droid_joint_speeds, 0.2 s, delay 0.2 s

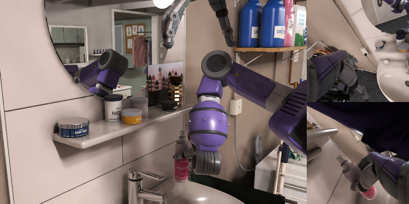R joints -27 138 6 130 -114 103 71, 344 -485 1044, 53 -77 -35, -83 -56 0, 43, tips 15 15 124, 21 72 125, 4 73 125, -12 71 121. L joints 163 7 -76 68 96 -109 64, 418 -41 1436, 0 0 -100, -100 0 0, 96, tips 15 12 123, 21 -106 124, 4 -106 125, -13 -107 122. Torso joints 455. Camera 574 512 1436, -12 -97 -20, -99 13 -1

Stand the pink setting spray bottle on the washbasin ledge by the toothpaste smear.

[-0.29, -0.21, 0.12, -0.21, -0.41, 0.00, -0.13, 0.71, 0.000, 0.000, 0.000, 0.000, 0.000, 0.000, 0.000, 0.000, 0.000, 0.000, 0.000, 0.000, 0.01, -0.02, 0.00, -0.02, 0.00, -0.01, 0.00, 0.00, 0.000, 0.000, 0.000, 0.000, 0.000, 0.000, 0.000, 0.000, 0.000, 0.000, 0.000, 0.000, -0.002]
